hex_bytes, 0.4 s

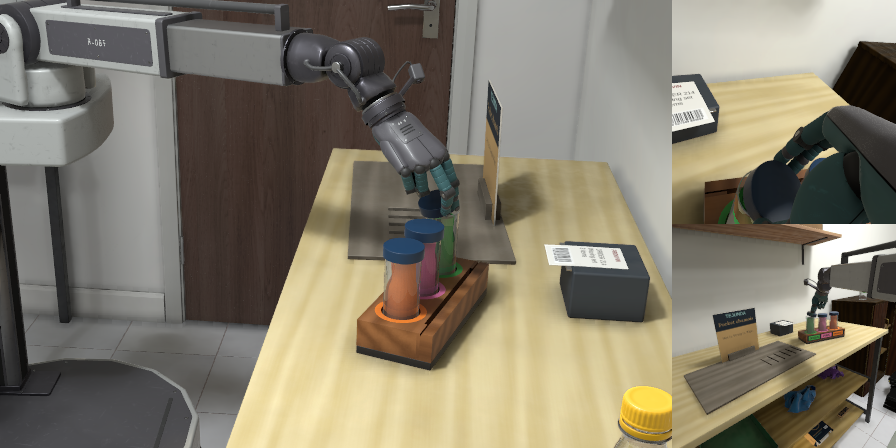R 158 502 1344, 28 95 15, 49 -1 -87, 48, tips 15 13 122, 23 77 123, 6 77 123, -8 28 64, -17 31 57. Base. Camera 668, 1 38 93, 100 -2 0

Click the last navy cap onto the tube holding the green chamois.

87D7FF8528026937FFA2A800800800800800800800800800800800800800800800800800800
